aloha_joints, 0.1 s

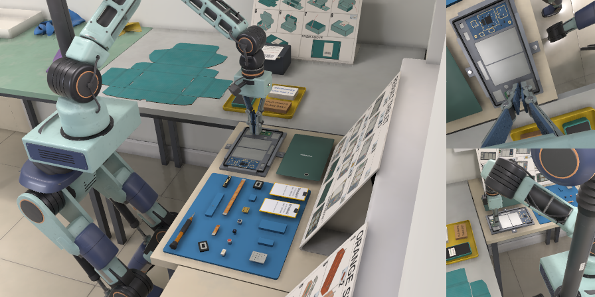R joints -74 50 -59 106 53 56 87, 439 257 815, 0 0 -100, -100 8 0, 5. Torso joints 282. Base. Camera 889 -959 1642, -35 75 -57, 93 37 -8
[-1.300, 0.879, -1.024, 1.841, 0.917, 0.981, 1.516, 0.04, 0.282, 0.000, 0.000, 0.000]

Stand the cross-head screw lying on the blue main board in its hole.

[-1.277, 0.848, -1.014, 1.834, 0.860, 0.980, 1.387, 0.05, 0.282, 0.000, 0.000, 0.000]
